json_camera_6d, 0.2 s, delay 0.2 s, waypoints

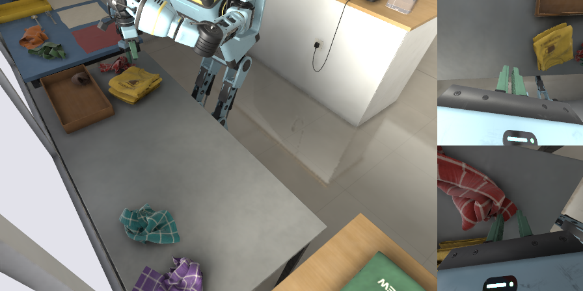R -485 -487 1616, -3 68 73, 51 -62 60, 28. L -319 -350 1093, 0 65 76, -34 -72 61, 8. Base. Camera 954, 0 -65 -76
{"right": {"position": [-0.485, -0.487, 1.616], "rotation": [-0.861, -0.391, 0.327, 0.509, -0.622, 0.596], "gripper": 0.028}, "left": {"position": [-0.319, -0.350, 1.093], "rotation": [-0.939, 0.263, -0.222, -0.344, -0.716, 0.608], "gripper": 0.008}, "base": [0.000, 0.000, 0.000]}

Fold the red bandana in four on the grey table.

{"right": {"position": [-0.489, -0.474, 1.621], "rotation": [-0.777, -0.478, 0.409, 0.625, -0.509, 0.592], "gripper": 0.028}, "left": {"position": [-0.319, -0.351, 1.093], "rotation": [-0.940, 0.262, -0.218, -0.341, -0.714, 0.611], "gripper": 0.009}, "base": [0.000, 0.000, 0.000]}
